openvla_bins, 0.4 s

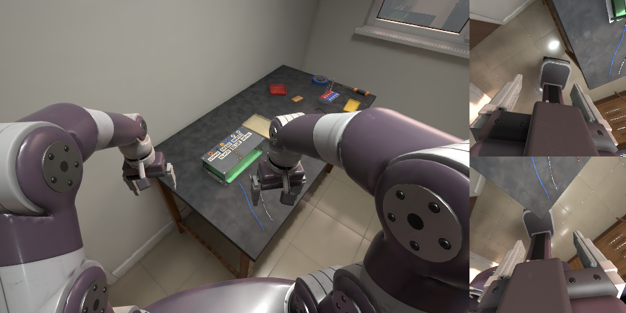R 104 106 571, 0 68 73, 99 -11 10, 94. L -234 91 641, 0 68 73, 99 -11 10, 94. Base. Camera 1634, 0 -68 -73

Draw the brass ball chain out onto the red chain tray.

128 128 128 128 128 128 255 128 128 128 128 128 128 255 133 29 168
